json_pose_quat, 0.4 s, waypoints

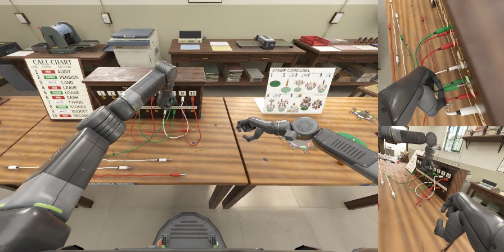R 453 -240 152, 2 53 -85, 77 54 35, 7, tips 17 31 107, 18 63 108, 7 43 74, -10 40 66, -21 39 59. L 639 92 171, 29 -46 -84, 18 -83 52, 0, tips 17 -36 107, 19 -52 108, 7 -45 62, -10 -43 56, -22 -42 51. Base. Head 0 46. Camera 84 -2 610, 68 0 -73, 0 -100 0
{"right": {"position": [0.453, -0.240, 0.152], "rotation": [0.110, -0.410, -0.870, -0.251], "gripper": 0.007, "thumb": [0.017, 0.031, 0.107], "index": [0.018, 0.063, 0.108], "middle": [0.007, 0.043, 0.074], "ring": [-0.010, 0.040, 0.066], "little": [-0.021, 0.039, 0.059]}, "left": {"position": [0.639, 0.092, 0.171], "rotation": [0.259, 0.950, 0.126, 0.117], "gripper": 0.000, "thumb": [0.017, -0.036, 0.107], "index": [0.019, -0.052, 0.108], "middle": [0.007, -0.045, 0.062], "ring": [-0.010, -0.043, 0.056], "little": [-0.022, -0.042, 0.051]}, "base": [0.000, 0.000, 0.000], "head": [0.001, 0.800]}

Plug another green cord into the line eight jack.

{"right": {"thumb": [0.017, 0.032, 0.107], "middle": [0.006, 0.043, 0.073], "ring": [-0.010, 0.040, 0.065]}, "left": {"position": [0.641, 0.091, 0.171], "rotation": [0.259, 0.950, 0.126, 0.118], "thumb": [0.018, -0.043, 0.103], "index": [0.020, -0.046, 0.105], "ring": [-0.011, -0.043, 0.056]}}
